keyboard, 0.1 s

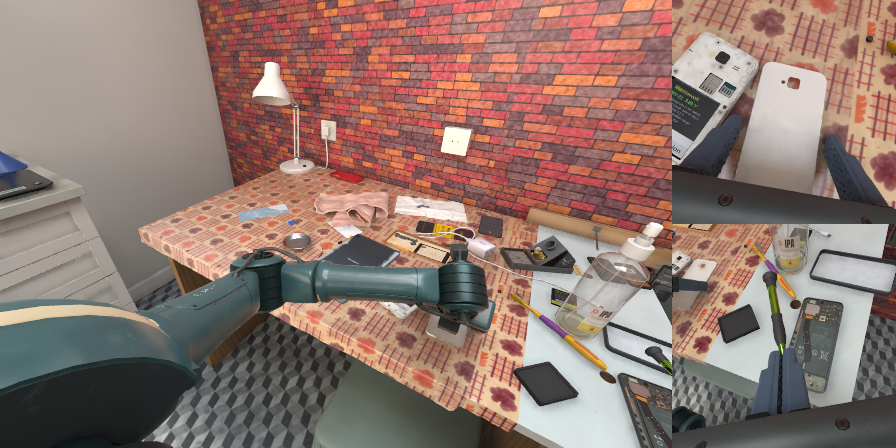R 424 332 129, 2 71 70, 100 1 -3, 1. L 231 438 388, 28 82 50, 86 2 -51, 80. Base. Head 35 30. Camera 455, 0 51 86, 100 0 0

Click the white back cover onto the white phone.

R> x1 L> x3
